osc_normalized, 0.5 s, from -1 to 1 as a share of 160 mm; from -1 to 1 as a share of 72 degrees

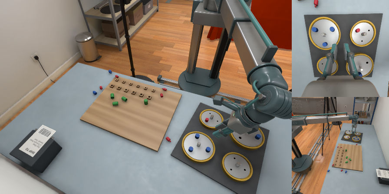R 1000 179 86, -5 -36 -93, -99 13 0, 20. Base. Camera 1369 97 633, -58 -32 -75, -41 91 -7

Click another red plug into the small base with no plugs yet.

[0.246, -0.650, -0.041, 0.344, -0.094, -0.155, 0.59, 0.000, 0.000, 0.000]
